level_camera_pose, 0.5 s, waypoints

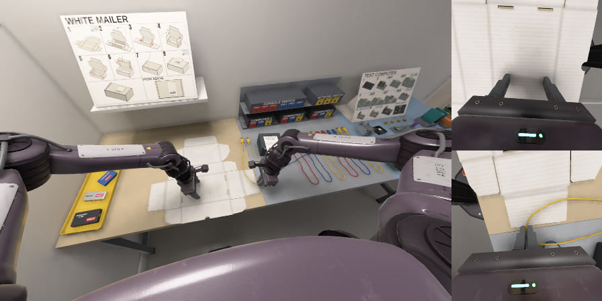R 162 655 323, -18 98 -2, -12 0 99, 3. L -133 663 295, 21 98 3, 12 0 -99, 70. Base. Camera 688, 0 79 62, 100 0 0
R540664331482598498488500599003 L467666324521598503512500401070 B500500500

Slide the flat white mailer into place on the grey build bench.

R540664331482598498488500599005 L466670327521598503512500401070
